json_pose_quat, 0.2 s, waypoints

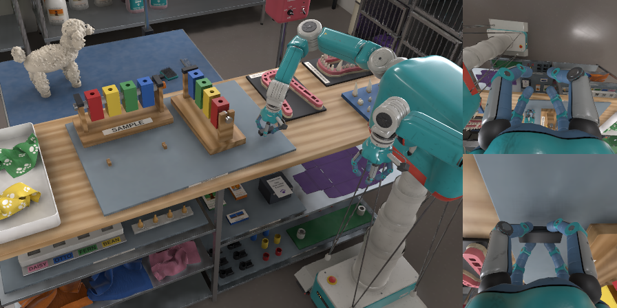R 382 -446 49, 1 -15 -99, 74 -66 11, 29, tips 0 -23 122, 24 0 123, 0 19 122, -18 0 122. L 420 127 354, -1 -1 -100, 65 76 -1, 36, tips 0 24 123, 25 0 123, 0 -25 123, -25 0 124. Base. Camera 1198 741 1256, -35 -63 -69, -90 44 6
{"right": {"position": [0.382, -0.446, 0.049], "rotation": [0.070, 0.911, 0.405, -0.025], "gripper": 0.029, "thumb": [0.000, -0.023, 0.122], "index": [0.024, 0.000, 0.123], "middle": [0.000, 0.019, 0.122], "ring": [-0.018, 0.000, 0.122]}, "left": {"position": [0.420, 0.127, 0.354], "rotation": [0.002, -0.345, -0.939, 0.004], "gripper": 0.036, "thumb": [0.000, 0.024, 0.123], "index": [0.025, 0.000, 0.123], "middle": [0.000, -0.025, 0.123], "ring": [-0.025, 0.000, 0.124]}, "base": [0.000, 0.000, 0.000]}

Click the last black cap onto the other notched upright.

{"right": {"position": [0.408, -0.447, 0.105], "rotation": [0.096, 0.910, 0.403, -0.023], "gripper": 0.014, "thumb": [0.000, 0.009, 0.101], "index": [-0.020, 0.000, 0.086], "middle": [0.000, -0.022, 0.085], "ring": [0.022, 0.000, 0.086]}, "left": {"thumb": [0.000, 0.025, 0.122], "index": [0.025, 0.000, 0.122]}}
